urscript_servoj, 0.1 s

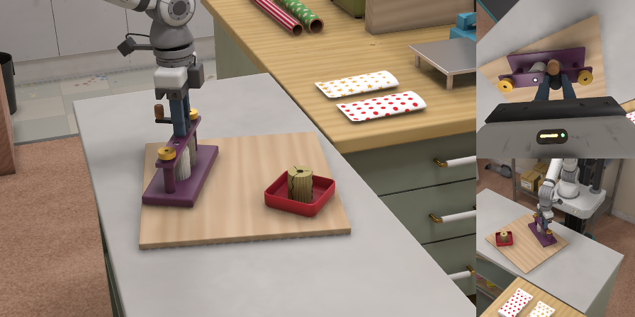R joints -13 22 97 0 59 43, 575 120 110, 2 0 -100, 50 87 1, 23. Torso joints 417. Camera 299 -1129 708, 26 85 -47, 95 -31 -4
servoj([-0.2314, 0.3905, 1.7006, -0.0077, 1.0319, 0.7591])
rq_move(202)
set_torso([0.417])

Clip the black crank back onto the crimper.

servoj([-0.2320, 0.4095, 1.7147, -0.0043, 1.0094, 0.7574])
rq_move(255)
set_torso([0.416])
